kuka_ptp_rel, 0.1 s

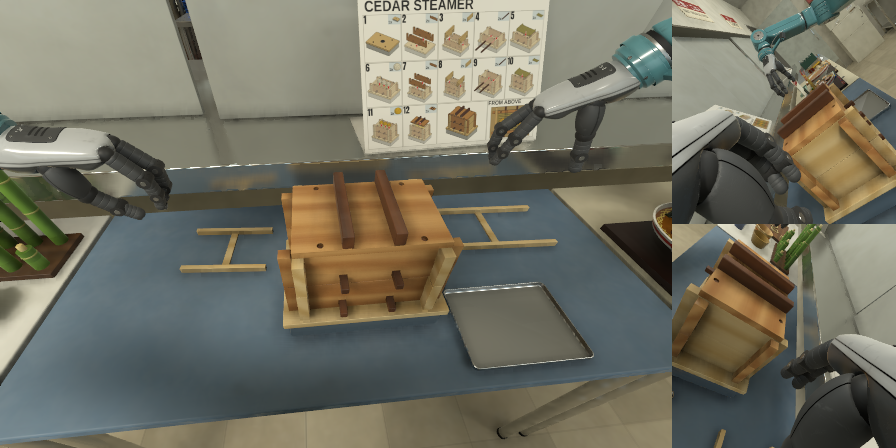R joints 105 62 -75 77 118 -87 -51, 530 -352 262, 0 0 -100, 34 94 0, 96, tips 16 -10 124, 24 104 125, 6 104 126. L joints 89 68 -66 101 134 -62 -53, 484 214 256, 8 -40 -91, -17 90 -41, 23, tips 15 -28 125, 24 -66 125, 6 -66 125. Torso joints 245. Base. Head -5 45. Camera 175 -8 502, 71 -7 -70, -9 -100 0

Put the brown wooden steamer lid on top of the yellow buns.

END
